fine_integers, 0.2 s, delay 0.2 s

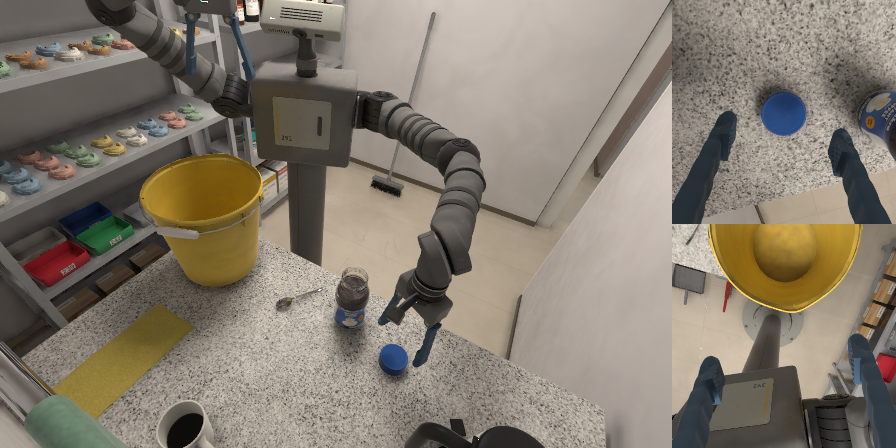R 304 -153 481, 0 0 -100, 0 -100 0, 124. L 698 316 107, 6 -8 -99, -77 -63 1, 94. Camera 1083 171 746, -75 -3 -66, -10 99 6
30375,-15348,48104,-31395,31,-8,12400,69839,31591,10703,27915,-13214,1395,9398

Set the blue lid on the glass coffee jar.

30357,-15356,48108,-31388,33,7,12400,70004,31533,9857,28077,-13012,1523,9398
